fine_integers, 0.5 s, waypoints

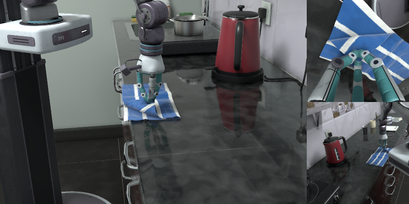R 464 -54 45, -7 1 -100, -62 78 5, 0, tips 0 -4 125, 4 2 125, -8 4 126. Camera 948 -949 429, -43 82 -36, 89 46 -2
46423,-5424,4459,10174,-29047,-484,0,0,-402,12457,390,225,12542,-764,441,12581

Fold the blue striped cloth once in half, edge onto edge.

49500,854,4690,7277,-29805,-254,4122,0,2180,10571,-2574,-1504,9598,2594,-1534,9494
